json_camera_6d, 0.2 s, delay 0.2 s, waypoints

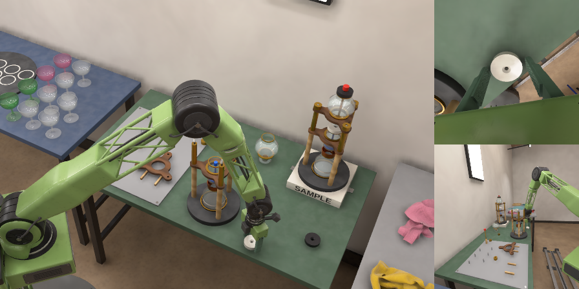R 128 360 1863, -4 72 69, 46 63 -63, 71. Base. Camera 1556, 4 -72 -69
{"arm": {"position": [0.128, 0.360, 1.863], "rotation": [0.886, -0.297, 0.355, 0.462, 0.627, -0.628], "gripper": 0.071}, "base": [0.000, 0.000, 0.000]}

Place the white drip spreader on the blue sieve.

{"arm": {"position": [0.127, 0.363, 1.866], "rotation": [0.885, -0.305, 0.351, 0.464, 0.628, -0.625], "gripper": 0.071}, "base": [0.000, 0.000, 0.000]}
